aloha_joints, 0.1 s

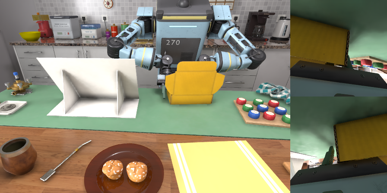R joints 97 32 -103 118 18 -79 93, 502 -95 20, 68 5 -73, -11 99 -3, 30. L joints 79 35 -87 123 9 -93 91, 479 125 23, 70 7 -71, -10 100 0, 19. Torso joints 399. Base. Camera 1360 -161 442, -89 -6 -44, -7 100 0
[1.380, 0.608, -1.513, 2.152, 0.152, -1.619, 1.591, 0.17, 1.687, 0.559, -1.803, 2.066, 0.318, -1.384, 1.632, 0.28, 0.399, 0.000, 0.000, 0.000]

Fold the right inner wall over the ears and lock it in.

[1.412, 0.610, -1.512, 2.186, 0.184, -1.659, 1.593, 0.47, 1.701, 0.532, -1.818, 2.083, 0.289, -1.444, 1.658, 0.27, 0.399, 0.000, 0.000, 0.000]
